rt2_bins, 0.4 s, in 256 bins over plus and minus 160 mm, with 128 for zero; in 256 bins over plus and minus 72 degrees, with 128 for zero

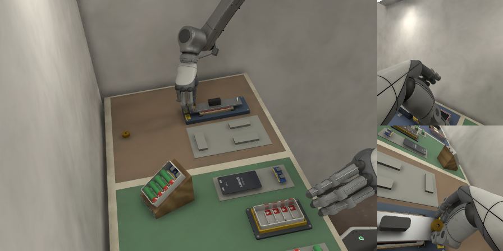R 329 -683 49, 0 0 -100, 85 53 0, 27, tips 15 28 135, 25 72 136, 6 70 136, -11 43 71. L 610 68 340, 53 -61 -59, -85 -35 -40, 104, tips 9 10 133, 25 -112 135, 7 -113 135, -11 -113 131. Base. Camera 1149 425 944, -48 -66 -58, -76 64 -10

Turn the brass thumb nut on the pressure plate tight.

0 127 128 128 128 128 190 238 128 129 128 128 123 128 128 124 128 128 128 128 128 128 128 128 128 128 0 128 128 128 128 128 128 128 128 128 128 128 128 128 128 128
